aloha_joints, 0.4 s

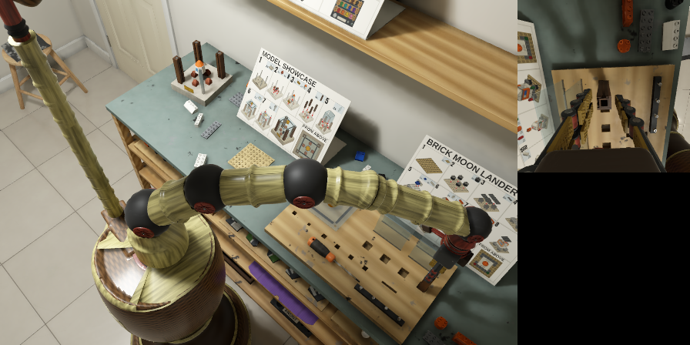R joints 44 51 14 46 0 69 37, 607 -552 135, 0 0 -100, -99 -15 0, 40. Torso joints 216. Base. Camera -80 -640 1298, 35 47 -81, 79 -61 -1
[0.765, 0.882, 0.251, 0.803, 0.001, 1.204, 0.653, 0.31, 0.216, 0.000, 0.000, 0.000]

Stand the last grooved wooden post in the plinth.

[0.765, 0.939, 0.291, 0.806, 0.002, 1.098, 0.652, 0.31, 0.216, 0.000, 0.000, 0.000]
